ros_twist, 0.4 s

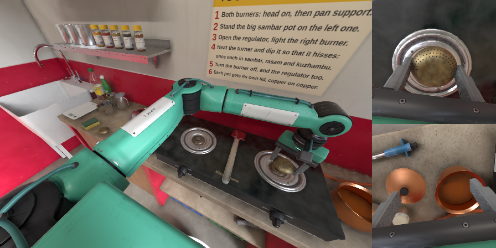R 462 -523 996, 0 0 -100, 0 100 0, 110. L 514 -168 961, 0 -1 -100, 43 90 -1, 67. Base. Head 27 40. Camera 131 35 1364, 68 35 -64, 45 -89 0

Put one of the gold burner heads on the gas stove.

right_twist: {linear: {x: 0.000, y: 0.000, z: 0.000}, angular: {x: 0.00, y: 0.00, z: 0.00}}
right_gripper: {position: 0.110}
left_twist: {linear: {x: 0.078, y: -0.031, z: -0.072}, angular: {x: 0.00, y: 0.00, z: 0.00}}
left_gripper: {position: 0.057}
cmd_vel: {linear: {x: 0.000, y: 0.000}, angular: {z: 0.000}}
head: {pan: 0.00, tilt: 0.00}
